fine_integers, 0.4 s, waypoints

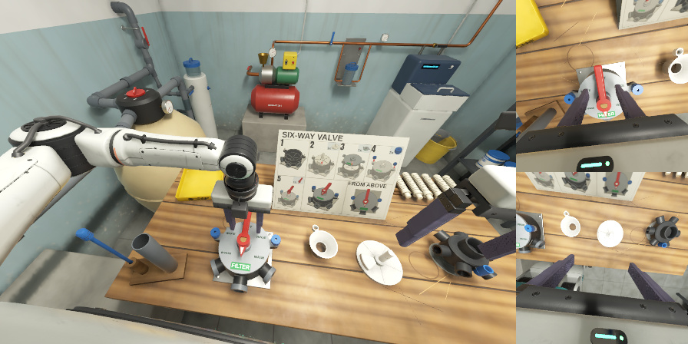R 320 -300 279, 0 0 -100, 0 -100 0, 128. L 369 82 129, 0 1 -100, 3 -100 -1, 63. Base. Head 9 46. Camera 150 12 588, 69 11 -72, 16 -99 0
31973,-29960,27933,-31409,3,-3,12800,36920,8221,12934,-31337,-471,59,6285,0,0,0,1561,8043

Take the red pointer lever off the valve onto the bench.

31926,-29975,27998,-31412,2,-4,12800,36956,8247,11785,-31452,-460,10,0,-7,23,1,1599,8028
